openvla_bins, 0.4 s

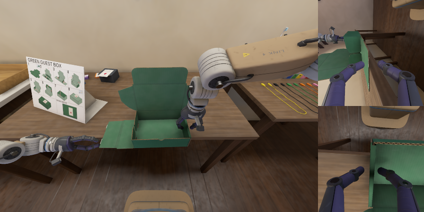R 131 99 496, -1 65 76, -100 2 -3, 28, tips 0 -23 146, 0 22 146. L -304 178 509, 95 7 29, -25 73 64, 28, tips 0 23 146, 0 -22 146. Base. Head 0 44. Camera 485, 0 -72 -70

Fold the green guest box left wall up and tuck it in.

128 128 128 128 128 128 40 128 132 128 128 125 128 151 127 128 130 127 127 37 128 124 128 128 132 127 128 128 128 128 128
